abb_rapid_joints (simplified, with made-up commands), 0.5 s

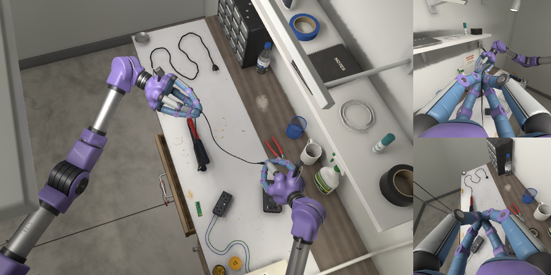R joints 28 51 95 107 -82 148, 713 -406 1182, 69 53 -50, -10 -62 -78, 3, tips 0 -12 178, 12 -2 178, -2 11 178, -13 1 178. L joints 81 -9 31 120 -118 106, 739 -111 1370, -17 -97 -17, -72 0 69, 0, tips 0 10 180, 10 0 180, 1 -10 181, -9 0 182. Camera 178 -304 2380, 43 11 -90, 31 -95 3
T_ROB_R: MoveAbsJ [28.1,51.3,95.3,107.0,-81.7,148.5], v10, fine, tool0;
T_ROB_R: g_MoveTo 3.0;
T_ROB_R: Set_thumb [0.0,-11.6,177.5];
T_ROB_R: Set_index [11.9,-2.1,177.8];
T_ROB_R: Set_middle [-1.7,11.0,178.4];
T_ROB_R: Set_ring [-12.7,1.3,178.0];
T_ROB_L: MoveAbsJ [81.5,-8.7,30.9,119.7,-117.8,106.4], v10, fine, tool0;
T_ROB_L: g_MoveTo 0.4;
T_ROB_L: Set_thumb [0.0,10.0,179.6];
T_ROB_L: Set_index [10.0,0.4,180.0];
T_ROB_L: Set_middle [0.9,-10.0,180.8];
T_ROB_L: Set_ring [-8.9,-0.3,181.7];

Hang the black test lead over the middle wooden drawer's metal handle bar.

T_ROB_R: MoveAbsJ [22.7,38.3,93.9,103.3,-78.1,152.6], v300, fine, tool0;
T_ROB_R: g_MoveTo 0.0;
T_ROB_R: Set_thumb [-1.0,0.3,170.6];
T_ROB_R: Set_index [-6.1,0.1,165.9];
T_ROB_R: Set_middle [-0.4,-8.9,165.4];
T_ROB_R: Set_ring [6.3,0.2,166.0];
T_ROB_L: MoveAbsJ [81.3,-8.4,31.5,120.2,-118.4,107.0], v10, fine, tool0;
T_ROB_L: g_MoveTo 0.0;
T_ROB_L: Set_thumb [0.0,-6.3,169.9];
T_ROB_L: Set_index [-13.9,-0.2,164.9];
T_ROB_L: Set_middle [0.1,15.7,164.6];
T_ROB_L: Set_ring [17.5,-0.5,165.9];
